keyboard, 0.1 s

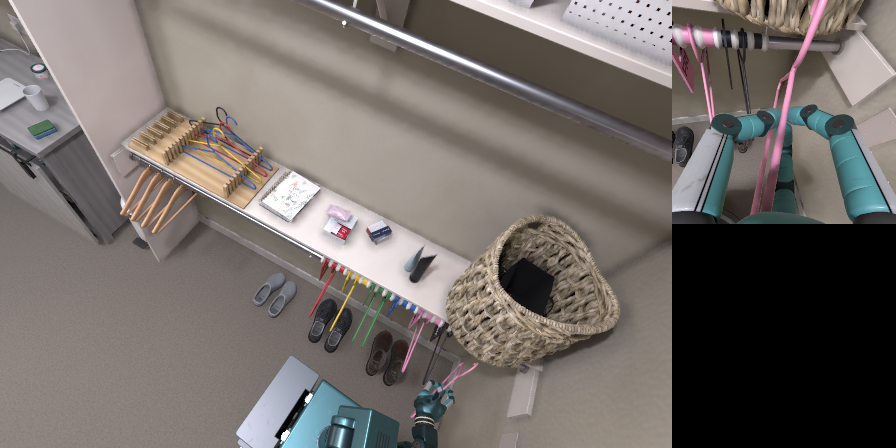R 548 1314 215, 69 47 55, 52 21 -83, 6, tips 0 -9 151, 10 6 152, -11 6 153. Base. Camera 2320, 11 83 54, 99 -14 0

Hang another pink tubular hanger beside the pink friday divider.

> a12 r1 w2 i1 q4 x5 thumb 0 2 -1
